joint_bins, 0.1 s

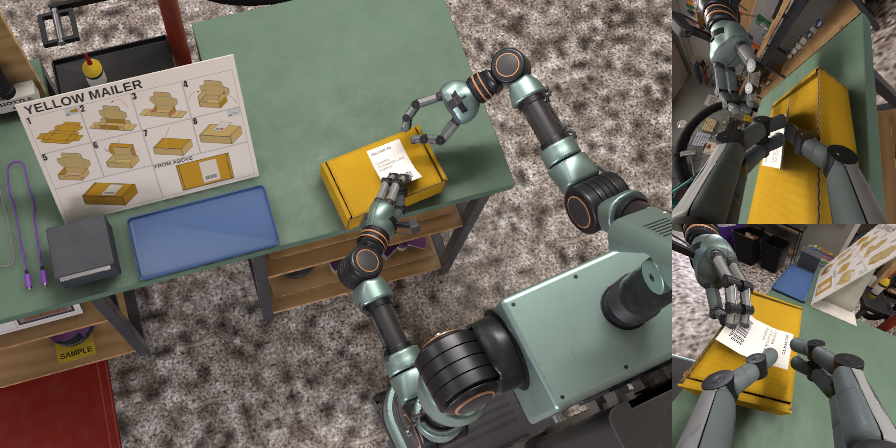R joints 33 -6 63 54 -91 -15, 586 11 969, 0 85 -52, 93 19 31, 13, tips 0 -15 146, 12 14 147, -12 14 147. L joints -11 0 103 68 -51 -48, 505 71 932, 63 -72 -28, -50 -10 -86, 0, tips 0 7 145, 12 -5 146, -12 -5 146. Torso joints 792. Base. Camera -38 529 2583, 29 -17 -94, -41 -91 4

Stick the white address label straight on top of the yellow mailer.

127 126 125 126 131 125 26 128 128 128 128 128 128 128 128 128 128 128 128 128 128 128 0 128 128 128 128 128 128 128 128 128 128 128 128 128
